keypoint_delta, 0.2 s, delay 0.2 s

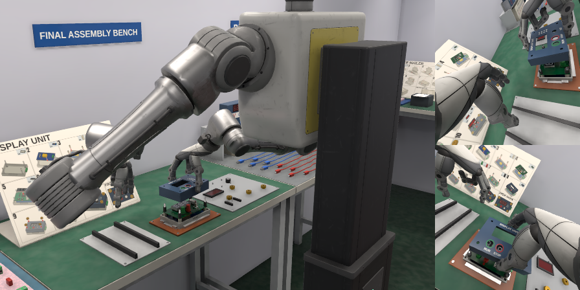R -103 509 1288, -13 98 -17, -78 0 62, 82, tips 11 2 134, 25 100 135, 7 100 135, -11 46 60. L -275 509 1203, 0 100 0, -3 0 -100, 84, tips 11 -1 133, 26 -101 135, 7 -101 135, -11 -43 71. Base. Camera 1418, 0 28 96, 100 0 0

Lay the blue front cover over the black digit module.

R502513480483501508515502499t502529499i499485500m499487499r500499501 L500500500500500496500500505t500500500i500500500m500500500r500500500
